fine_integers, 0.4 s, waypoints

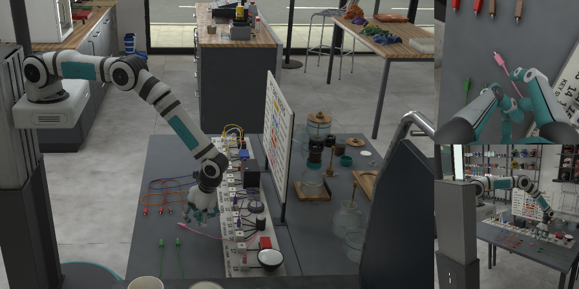R 581 -256 62, -27 20 -94, 75 -57 -34, 38, tips 0 28 99, 19 -6 147, 16 21 108, -16 21 108, -20 -6 146. Base. Camera 561 -1636 1022, 6 90 -44, 100 -6 2
58055,-25618,6236,-25368,-12519,2311,3841,0,2817,9945,1931,-588,14668,1571,2148,10829,-1620,2140,10841,-1961,-615,14638,0,0,0

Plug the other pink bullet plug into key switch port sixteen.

57948,-25329,6019,-25238,-12389,2240,3838,0,2810,9952,1888,-569,14605,1569,2172,10869,-1635,2187,10890,-1944,-607,14614,-5,-3,1
